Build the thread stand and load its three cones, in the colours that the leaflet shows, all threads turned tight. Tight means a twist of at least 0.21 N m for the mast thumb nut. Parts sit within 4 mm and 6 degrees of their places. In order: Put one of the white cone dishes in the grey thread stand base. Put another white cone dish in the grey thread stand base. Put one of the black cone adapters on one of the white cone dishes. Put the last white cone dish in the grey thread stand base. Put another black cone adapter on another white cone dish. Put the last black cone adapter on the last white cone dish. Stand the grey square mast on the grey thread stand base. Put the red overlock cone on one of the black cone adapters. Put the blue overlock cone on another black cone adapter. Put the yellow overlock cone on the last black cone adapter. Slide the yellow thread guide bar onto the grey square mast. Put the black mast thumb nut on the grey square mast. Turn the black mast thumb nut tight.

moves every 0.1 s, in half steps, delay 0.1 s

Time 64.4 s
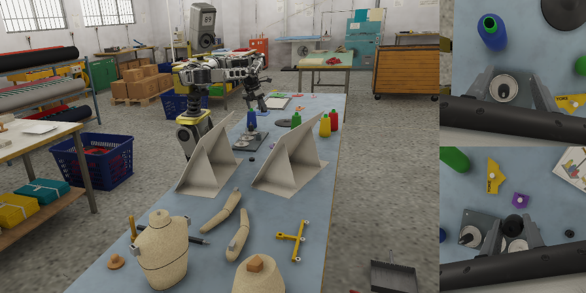C521 R554620689538593503509500400033e475563646 L546634751512593535594500467060e559568800

R498502502500502500500 L508482510500428500500
R488514512500516500500 L506484508500428500500
R474528526500530500500 L506484506500426500500
R461544541500546500500 L508482506500426500500
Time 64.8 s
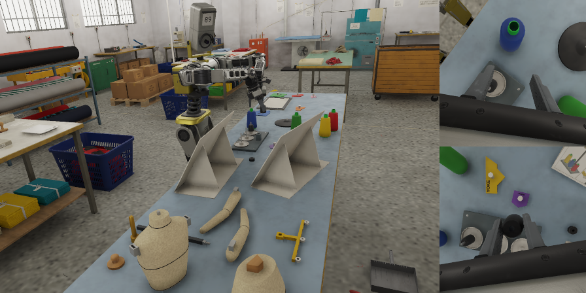C521 R551623692538593499497500400033e476563646 L548631753492593536598500522060e560568804

R449556551500560502500 L508482506500426500500
R445560555500566502500 L508484504500426500500
R445560555500566500500e571520537 L508484502500426500500
R443560555500566500500 L510482502500426500500
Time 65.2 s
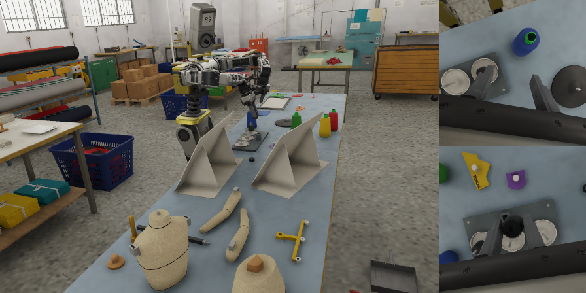C521 R540636703533593482453499412033e488567652 L550627754474593526571500571060e561568811

R445556553502562500500 L510482502500426500500
R457546543502550500500 L510484502500428500500
R470532528500534500500 L512482500500428500500
R484516514500518500500 L512482500500426500500
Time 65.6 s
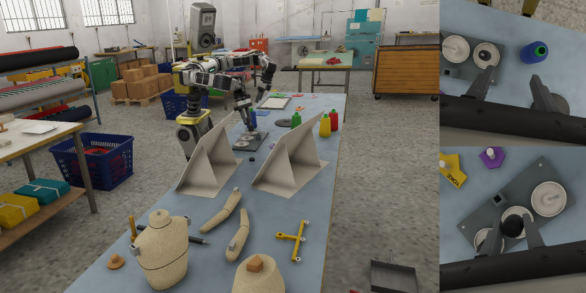C521 R531645712524593471424500435033e500576661 L552623754464593508523500597060e562567821

L512482500500426500500
L514482500500426500500
L516484500500430500500
L512486500500444502500
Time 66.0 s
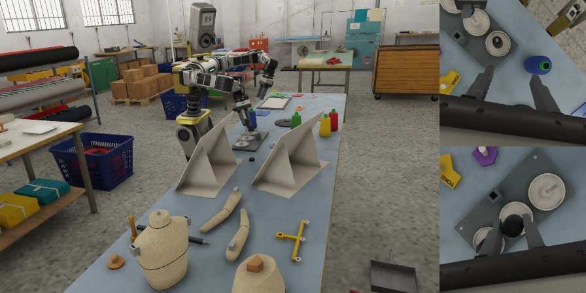C521 R530646713523593471422500437033e500576661 L555619754465593488468500595060e560565831

R500500500500502500500 L508490500500460502500
L506496500500478500500
hold
L500500500
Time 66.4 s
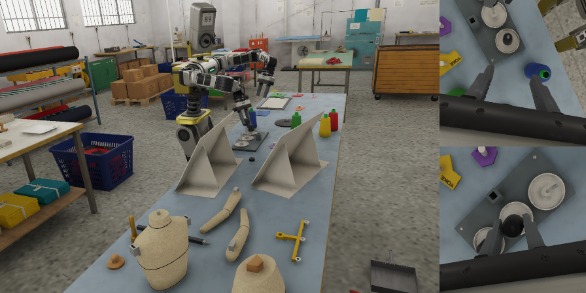C521 R530646713523593471422500438033e500576661 L556618754467593481451500587060e560565835

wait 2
R500508500
R502518500
R502522500
R500524500
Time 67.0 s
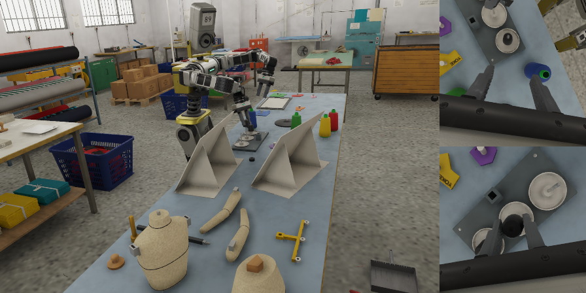C521 R530649713523593471422500438033e500578662 L556618754467593481451500587060e560564835

R500534500e502514502
R500546500e504520506
R500548500e504524508
R500546500
